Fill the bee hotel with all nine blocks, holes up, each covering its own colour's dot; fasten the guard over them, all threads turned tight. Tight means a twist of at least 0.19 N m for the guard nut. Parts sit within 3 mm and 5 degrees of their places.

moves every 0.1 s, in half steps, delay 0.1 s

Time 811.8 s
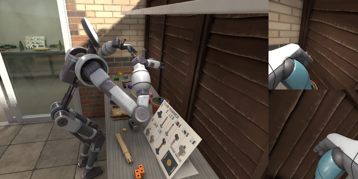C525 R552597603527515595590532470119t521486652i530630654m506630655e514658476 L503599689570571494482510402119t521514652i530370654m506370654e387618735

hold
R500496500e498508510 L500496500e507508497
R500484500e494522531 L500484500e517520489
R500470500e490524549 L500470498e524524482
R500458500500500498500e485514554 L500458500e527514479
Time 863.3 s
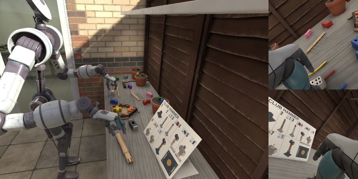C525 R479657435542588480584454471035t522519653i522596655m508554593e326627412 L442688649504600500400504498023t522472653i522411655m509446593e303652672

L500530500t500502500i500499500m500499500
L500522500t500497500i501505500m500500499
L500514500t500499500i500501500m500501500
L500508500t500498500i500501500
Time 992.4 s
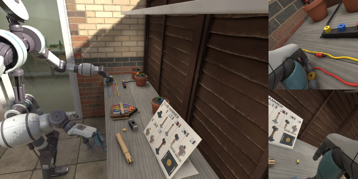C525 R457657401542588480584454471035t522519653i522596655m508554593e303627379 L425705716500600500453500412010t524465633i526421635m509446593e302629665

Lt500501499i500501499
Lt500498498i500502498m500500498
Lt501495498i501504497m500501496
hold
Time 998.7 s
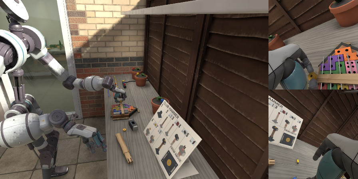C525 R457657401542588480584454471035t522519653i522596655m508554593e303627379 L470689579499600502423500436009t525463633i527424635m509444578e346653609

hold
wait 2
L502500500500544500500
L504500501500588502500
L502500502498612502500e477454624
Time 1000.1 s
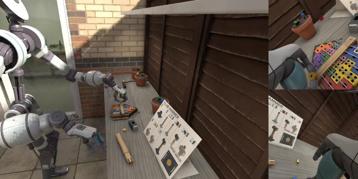C525 R457657401542588480584454471035t522519653i522596655m508554593e303627379 L471689579500600501400500510012t525465633i526421636m509444578e343643633

Lt499503500m500502509
Lt499500500i499497500m500502509
Lm500501508
Lt500499500m500500506
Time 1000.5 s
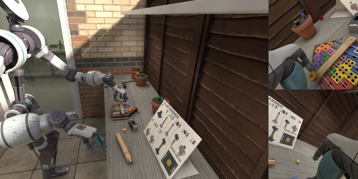C525 R457657401542588480584454471035t522519653i522596655m508554593e303627379 L471689579500600501400500510018t524469633i525415635m509446587e343643633

Lt500499500
hold
hold
Rt500499500i500502500 Lm500500501
Rt499492501i499510501
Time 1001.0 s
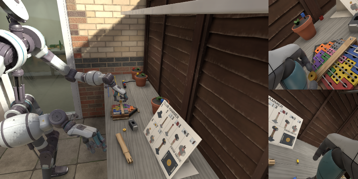C525 R457657401542588480584454471036t522519653i522597655m508554593e303627379 L471689579500600501400500510017t524468633i525415635m509446592e343643633

Rt499481502i499519501
Rt501477500i500526498
Rt501477498i501522497
Rt501485497
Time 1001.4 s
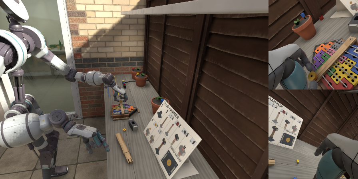C525 R457657401542588480584454471074t522495654i521625654m508554593e303627379 L471689579500600501400500510017t524468633i525415635m509446593e343643633

Rt500491498
hold
hold
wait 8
R502500511t500502501i500492502 L500490500
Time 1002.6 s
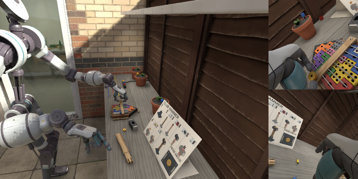C525 R457657401542588480584454471085t522486652i522629653m508554593e303627379 L471689579500600501400500510017t524468633i525415635m509446593e343643633

R507500524t500505502i500489502 L500476500
R513500546502498502500t500508501i500487501 L499452504500500498500
R520500563501496504500t500510501i500489500 L494436509501498496500
R526498583503492507500t499510500i499490500e558512508 L485420524504492493500
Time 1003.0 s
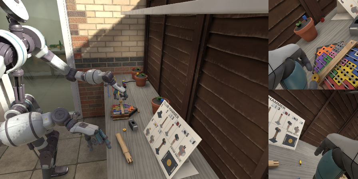C525 R459657410541589481585455472069t522495653i522614655m508554593e308630381 L471680580502600501400502509017t524468633i525415635m509446593e343641635

R532498596504490509500t499510500i499490500e570510508 L476416540504488489500e478486538
R532498602506488509500t500510500i500490494e575512513 L466420558507484485500e460486549
R534498603508486510500t500510500i501490488 L460430569506482483500
R532500604508486510500t501510497i503491484 L451450580506482483500
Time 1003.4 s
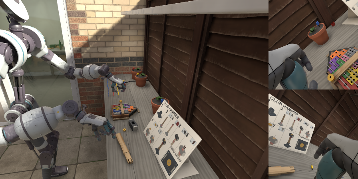C525 R465657430537592487589461477049t521508653i522599648m508554593e323633384 L465664591512599506401512499017t524468633i525415635m509446593e335639644

R532498602508486510500t501510490i503491487 L450462586506482481500
R532498602508486512500t502510484i502491492 L447476591506482481500
R534500603506486511500t502509483i501497497 L447488593504482480500
R534508605505488513500t501509490i500497500e580520551 L446496595504484480500e401486545
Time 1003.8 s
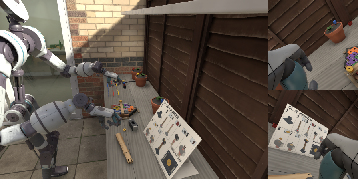C525 R472658451530595494594469484029t524522638i525588635m508554593e338638392 L455657609524596511404526487017t524468633i525415635m509446593e318638654

R532516602503488515500t500504495 L446502595504484480500e402484540
R533524600503488517500t500502499i500498500 L447502593504482480500e402484533
R532534596500488518500t500501500 L447504589502484482500
R532544592500488518500t500503500 L455502583502486482500
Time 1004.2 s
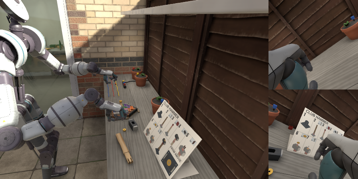C525 R478663472519598498598481492023t524527633i525587635m508554593e354643405 L444657628535592517411538477017t524468633i525415635m509446593e297634661

R529554587500488518500t500501500i500499500 L459504571501488486500
R527568579502488519500t501503499i501496499m500500498 L466504558502490490500
R525572568503488517500t500501500i500499500m500499500 L474500548501494494500
R518574551501490515500t500502500i500501500m500500501 L483502531501498496500
